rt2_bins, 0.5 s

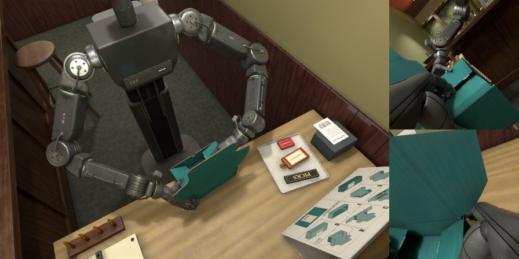R 507 -55 916, -17 87 -46, 94 1 -34, 81, tips -2 -11 101, 19 90 104, 3 101 103, -13 108 94, -29 98 78. L 446 111 911, 3 -36 -93, -10 93 -36, 64, tips 13 0 104, 17 -77 105, 3 -77 105, -10 -78 102, -23 -77 91. Base. Camera 887 -135 1818, -55 20 -81, 47 88 -10

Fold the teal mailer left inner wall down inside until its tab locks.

0 128 128 128 128 128 128 5 128 128 128 128 128 128 128 128 128 128 128 128 128 128 128 128 128 128 130 128 128 60 128 128 128 128 128 128 128 128 128 128 128 128 128 128 128 128 128 128
